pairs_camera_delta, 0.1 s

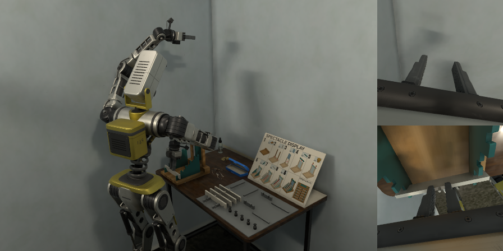R -101 267 2098, -9 97 24, 56 25 -79, 19. L 11 -519 1969, 83 -6 56, 55 25 -80, 48. Base. Camera 1018, -6 -94 -33

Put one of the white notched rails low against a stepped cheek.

R: position x=+0 y=+1 z=+0 rotation rx=-0.1 ry=+0.0 rz=+0.0 grip=+1 | L: position x=+0 y=+0 z=+0 | base forward=+0 left=+0 turn_left=+0.0
